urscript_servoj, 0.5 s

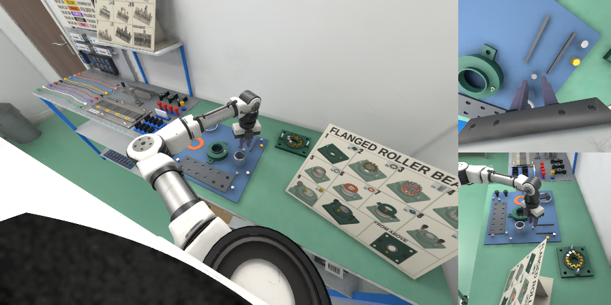R joints -73 88 88 103 -89 -92 -70, 710 181 913, 0 0 -100, 64 -77 0, 26. Torso joints 649. Base. Head 26 50. Camera 239 34 1436, 58 28 -77, 44 -90 0
servoj([-1.2675, 1.5406, 1.5297, 1.7996, -1.5514, -1.6133, -1.2200])
rq_move(195)
set_torso([0.649])
set_base([0.000, 0.000, 0.0000])
set_head([0.4511, 0.8715])

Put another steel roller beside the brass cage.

servoj([-1.2675, 1.5149, 1.5539, 1.7983, -1.5210, -1.5971, -1.2192])
set_base([0.000, 0.000, 0.0002])
set_head([0.4486, 0.8706])
